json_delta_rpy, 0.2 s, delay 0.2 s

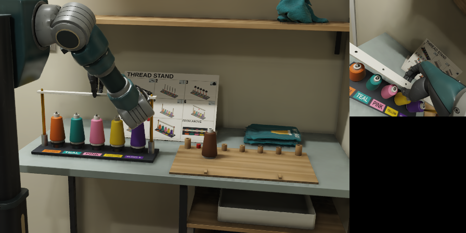R 531 -69 236, -1 1 -100, 100 1 -1, 19, tips 15 29 124, 24 63 125, 6 63 125, -10 42 56, -22 42 51. Base. Camera -1100 -611 602, 96 14 -26, 15 -99 2

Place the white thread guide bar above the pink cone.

{"arm": {"position": {"x": -0.7, "y": 0.2, "z": -0.8}, "grip": 0.04, "thumb": {"thumb_x": -0.6, "thumb_y": -9.4, "thumb_z": 3.4}, "index": {"index_x": 0.1, "index_y": 4.7, "index_z": 0.9}, "middle": {"middle_x": 0.5, "middle_y": 4.5, "middle_z": 2.0}}}
